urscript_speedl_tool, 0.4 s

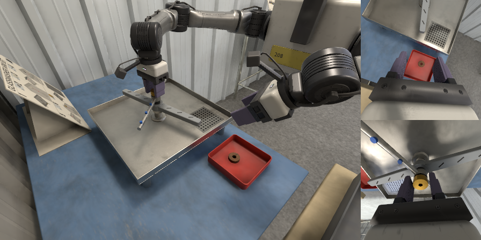R -97 315 534, 0 100 0, -74 0 68, 37. L 150 274 356, -57 71 41, 59 0 81, 60. Camera 506, -2 64 76, 100 3 0

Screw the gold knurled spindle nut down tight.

speedl(in_tool([0.000, 0.000, 0.000, 0.00, 0.00, 0.00]), a=5) # right
rq_move(217) # right
speedl(in_tool([0.000, 0.000, 0.000, 0.00, 0.00, 0.00]), a=5) # left
rq_move(91) # left
